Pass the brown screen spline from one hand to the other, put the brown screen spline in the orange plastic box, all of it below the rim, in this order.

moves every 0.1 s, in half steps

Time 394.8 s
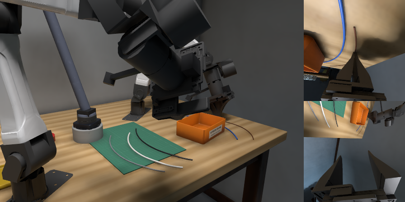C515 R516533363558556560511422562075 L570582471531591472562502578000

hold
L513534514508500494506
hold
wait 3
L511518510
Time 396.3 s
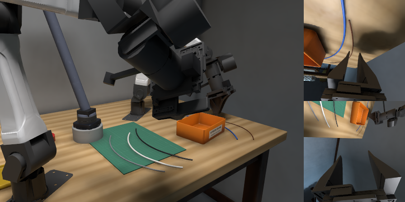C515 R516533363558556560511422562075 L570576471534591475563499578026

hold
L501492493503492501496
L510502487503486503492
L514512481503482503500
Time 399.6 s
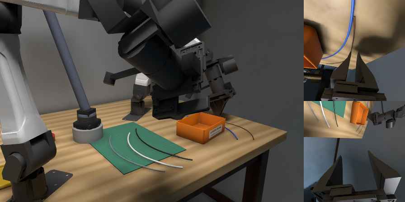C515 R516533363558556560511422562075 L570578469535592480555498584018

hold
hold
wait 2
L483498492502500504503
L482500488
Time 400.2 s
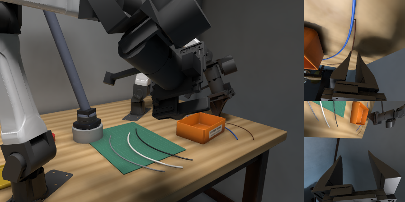C515 R516533363558556560511422562075 L569578469534592480555498584021

L480504485
L483510486
L485520491
L488530497
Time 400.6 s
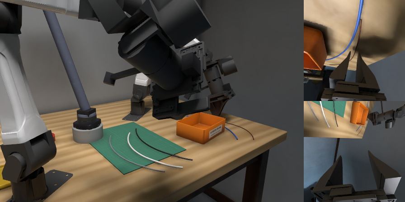C515 R516533363558556560511422562075 L568579467533592480556498583021

L491536500
L497538499
L499534498
hold
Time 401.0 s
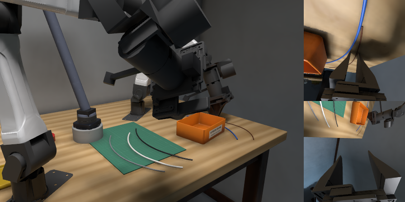C515 R516533363558556560511422562075 L567582467532592480555499583021

hold
L506524504500498500492
L509526511
L513526516
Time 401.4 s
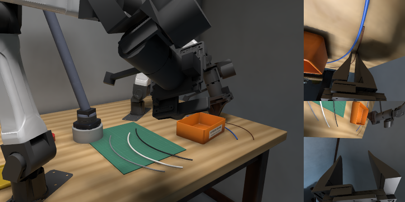C515 R516533363558556560511422562075 L567582467532592479555500583013

hold
L512526512
hold
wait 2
L512526512506498498493
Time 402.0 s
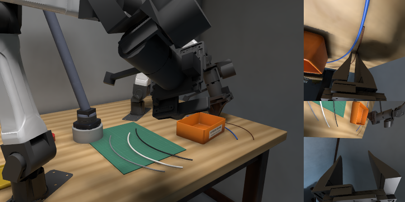C515 R516533363558556560511422562075 L567582467532592478555501584013

hold
L513526516507498497500
L513526516507498497497
hold
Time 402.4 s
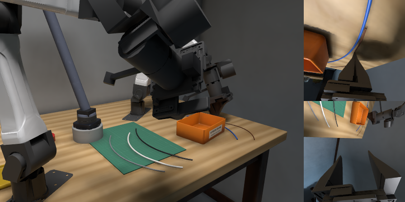C515 R516533363558556560511422562075 L567582467532592477555502583000

L513528516507498497506
hold
hold
R500500500500500500500 L500500500500500500500
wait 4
L502484504
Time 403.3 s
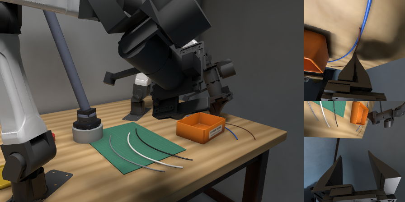C515 R516533363558556560511422562075 L566581466531592477555502583000

L502470504503498503500
L503466501509494511500
L504470498516490521500
L506480498524484531500
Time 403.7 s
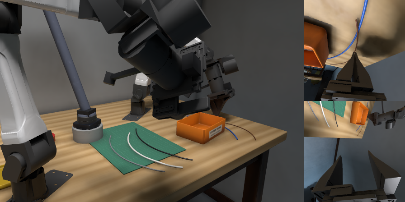C515 R516533363558556560511422562075 L569576466530593479554501584002

L501498497530480539512
L486514502529482542500
L473514507525484537500
L471510513
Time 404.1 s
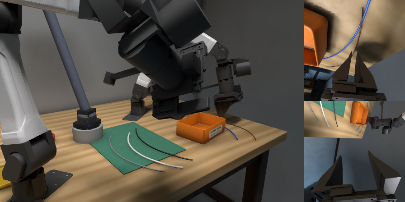C515 R516533363558556560511422562075 L570577465518598490549500587014

hold
hold
hold
hold
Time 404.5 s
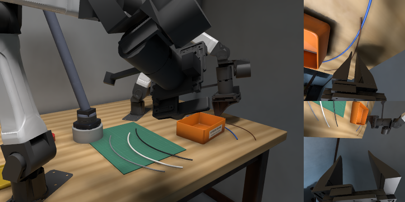C515 R516533363558556560511422562075 L568577466513599494547499588014

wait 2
L502508499
L500514500
L500524500
L498532501
L498542501
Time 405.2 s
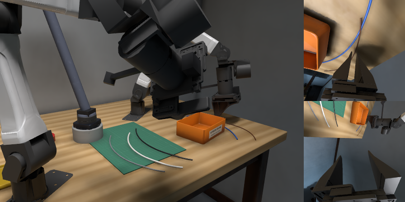C515 R516533363558556560511422562075 L568578466513599494547499588014

L496548502
L496550502
L498546501
L500536500
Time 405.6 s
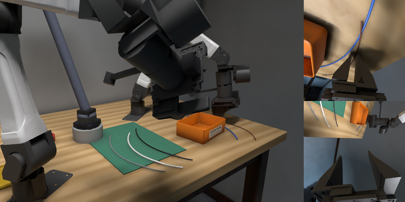C515 R516533363558556560511422562075 L567582466512599494547500588014

hold
hold
L500528500503498501494
hold
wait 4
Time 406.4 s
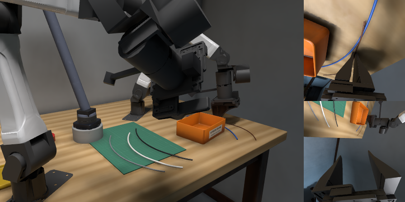C515 R516533363558556560511422562075 L567582466512599493547500588006

L504528505504498500503
L504528505504498500503
hold
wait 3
L503528503504498500503
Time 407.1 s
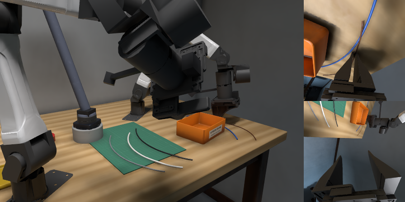C515 R516533363558556560511422562075 L567582466512599494547500589008

L503528503504498500503
L503528503503498501496
hold
L505528507
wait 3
R501500502499498498500 L505522507
R502498506498494496500 L504514505504500498500
R506494508494490492500 L506496504502502499500
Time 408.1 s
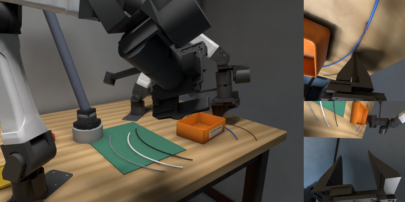C515 R516533363558556560511422562075 L567582465512599494546500589002

R511490515492484486495 L507474501499506498500
R516486521488476481500 L510438498496514495500
R522480525484470474493 L513400494489524494500
R526476526483464470500 L518362486482534488500
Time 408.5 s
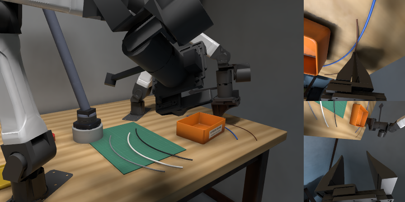C515 R516532366556555562503424565066 L567579465511599493549501587002

R525476528481462467497 L516334478474542485500
R524476531481460467500 L513322470469548485500
R523476534481458467497 L509328461467552488500
R522474536481458467500 L504348444466556493500
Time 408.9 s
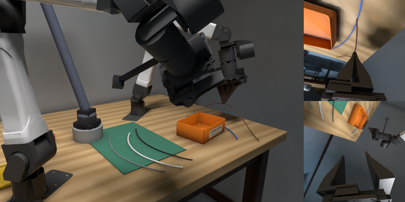C515 R520529369554553565482431570060 L573558461518596480563504577002

R520474537481456467497 L500372424467558495500
R518476536482456469500 L500400400468558496500
R516476537482456469497 L501432377470560500500
R516478537483456470500 L498458355471560504500
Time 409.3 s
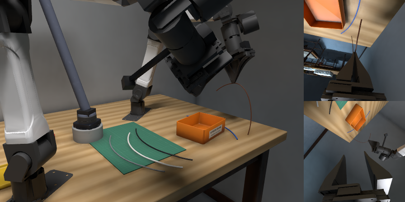C515 R523526374549552569461442571054 L577538451521590461580507560002

R516480537483456470497 L494472346471560504500
R516482537483456470500 L486470347470558502500
R516482537483456470496 L474462354470556500500
R516482537481456471500 L456456362469556498500
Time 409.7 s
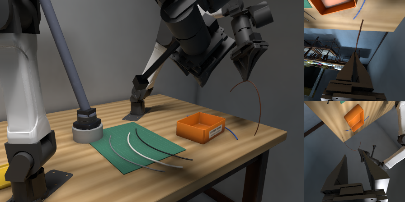C515 R526523378544552573442455567047 L578532429511584446593511536002

R516482537481456471497 L436456373470554496500
R515482535481456471500 L414458387471554497500
R514486533481458471497 L399460398471554497500
R513488531481458471500 L393452413470554496500
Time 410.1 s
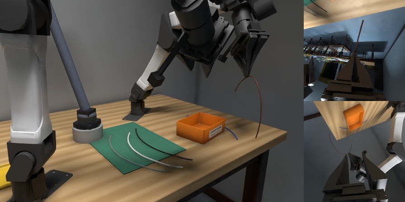C515 R529519383538553576425470558041 L570527412499576435599511512002

R513488531481458471497 L385444430466554491500
R513490529479460472500 L380436449464552487500
R515490529479460472500 L378432465460550483500
R513494525481464476500 L390436478459546481500
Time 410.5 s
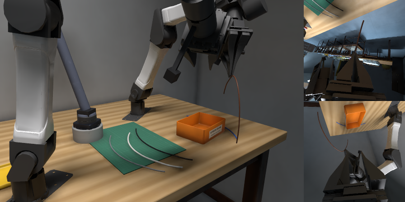C515 R532516387531554578412485546038 L553524405483569430599512489002

R511498519482468479500 L407450486462540482500
R510504513484476483500 L431468491469532483500
R506506508486482488497 L453484492475526487500
L472490490
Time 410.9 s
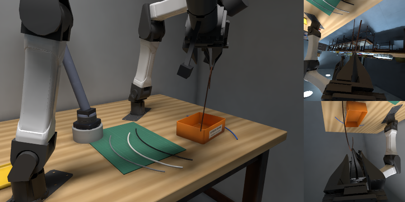C515 R533515390527555579406496535035 L541520406476562425596505473002

R503508501
hold
hold
hold
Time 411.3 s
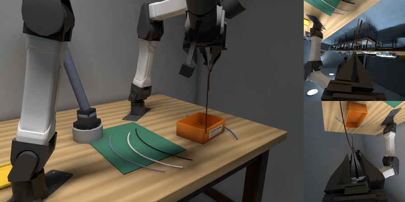C515 R533515391526556578406498533035 L541521405474560424595503470002

hold
hold
hold
hold
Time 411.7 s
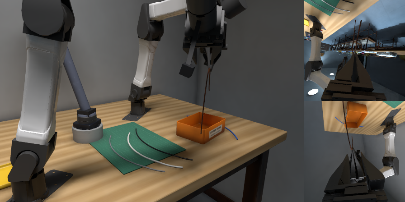C515 R533515391526556578406498533035 L541521405474560424595503470002

hold
hold
hold
hold
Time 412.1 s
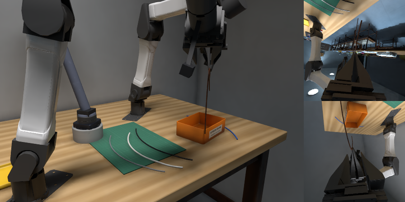C515 R533515391526556578406498533035 L541521405474560424595503470002

hold
hold
hold
hold
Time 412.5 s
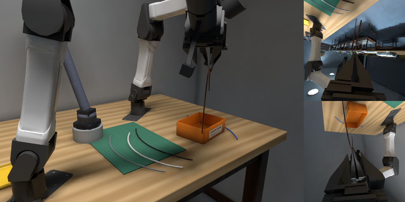C515 R533515391526556578406498533035 L541521405474560424595503470002

hold
hold
hold
hold
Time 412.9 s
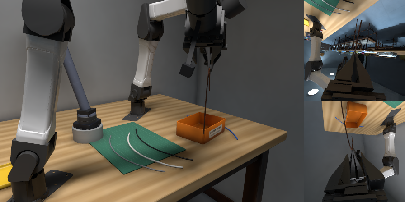C515 R533515391526556578406498533035 L541521405474560424595503470002

hold
hold
hold
hold
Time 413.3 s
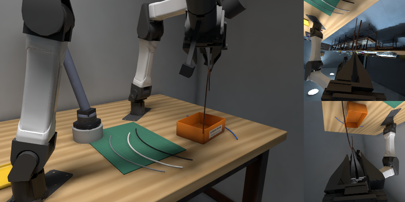C515 R533515391526556578406498533035 L541521405474560424595503470002

hold
hold
hold
hold
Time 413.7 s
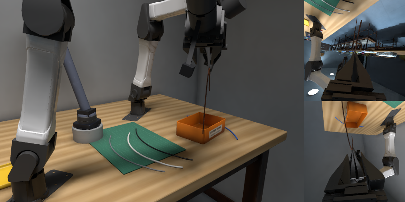C515 R533515391526556578406498533035 L541521405474560424595503470002

hold
hold
hold
hold
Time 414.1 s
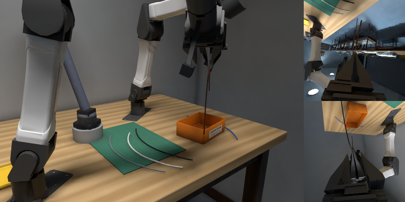C515 R533515391526556578406498533035 L541521405474560424595503470002

hold
hold
hold
hold
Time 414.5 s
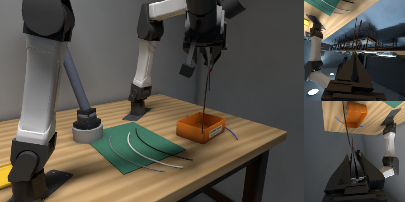C515 R533515391526556578406498533035 L541521405474560424595503470002

hold
hold
hold
R506514504
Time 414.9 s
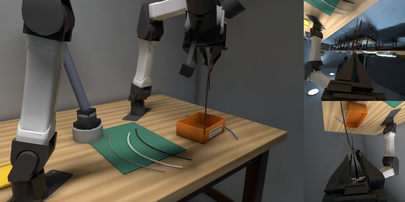C515 R533515391526556578406498533035 L541521405474560424595503470002

R508522509496500502495
R515534520
R519548529497500503495
R526562535500502504500
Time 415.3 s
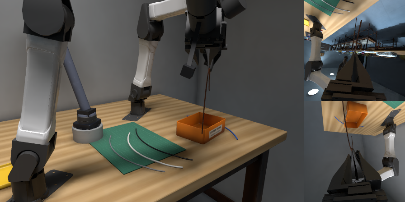C515 R533515392526556578405498532026 L541521405474560424595503470002

R528566536
R531560532
R529550527501506502500
R526536519
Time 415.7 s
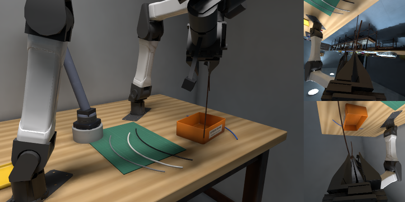C515 R535523397524557579405496531026 L541521405474560424595503470002

R523528512500504500497
hold
hold
hold
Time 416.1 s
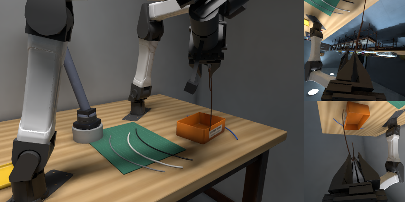C515 R537524398525556579405497532023 L541521405474560424595503470002

hold
R507522506498502505500
hold
hold
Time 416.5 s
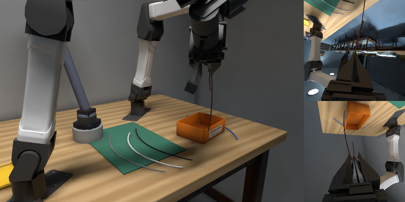C515 R537524398526556579405498532023 L541521405474560424595503470002

R501508493500500504500
R497496482
R491486474502498504500
R487476469503496501513
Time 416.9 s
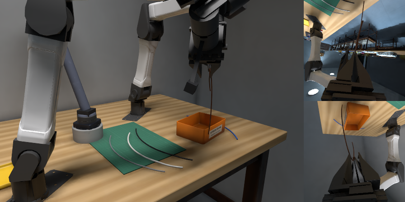C515 R537524397526556579406497533023 L541521405474560424595503470002

R489474474
hold
hold
hold
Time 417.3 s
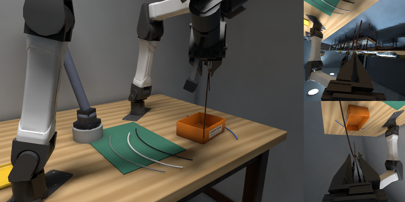C515 R536522393525556579406496533023 L541521405474560424595503470002

hold
hold
hold
hold
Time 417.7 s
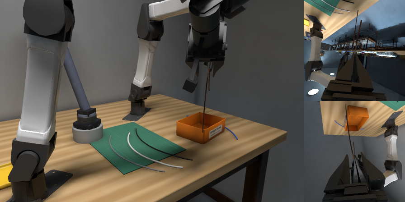C515 R535523393525557579406496533036 L541521405474560424595503470002

hold
hold
hold
hold
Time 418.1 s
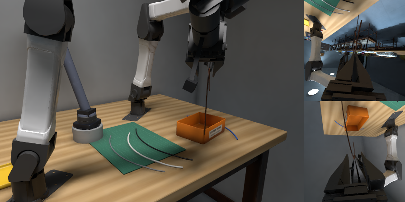C515 R535523393525557579406496533036 L541521405474560424595503470002

hold
hold
hold
hold
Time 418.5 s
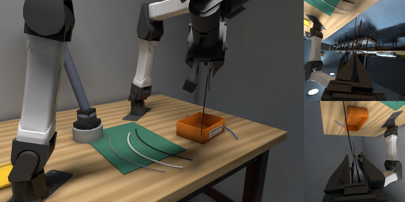C515 R535523393525557579406496533036 L541521405474560424595503470002

hold
R504500514502498499500
R510514524
R516528532501500502500
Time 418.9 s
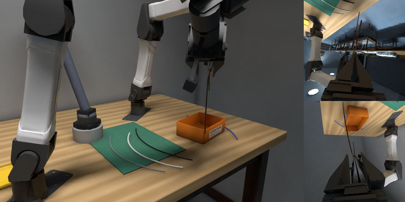C515 R535522393524556579405496532036 L541521405474560424595503470002

R523540538499502503500
R522544532
hold
hold
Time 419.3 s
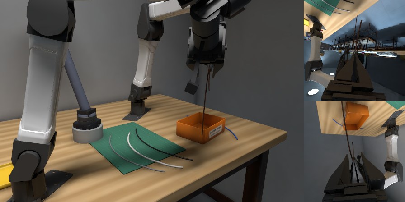C515 R537525398524556580405496531036 L541521405474560424595503470002

hold
hold
hold
R507522501
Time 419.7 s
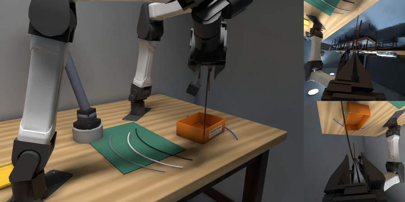C515 R538525398524556579405497532036 L541521405474560424595503470002

hold
hold
hold
hold
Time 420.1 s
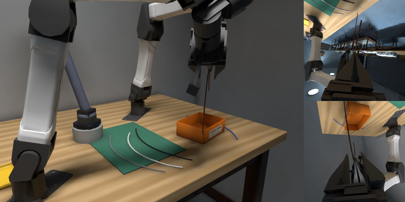C515 R538525398525556579405497532036 L541521405474560424595503470002

hold
hold
hold
hold
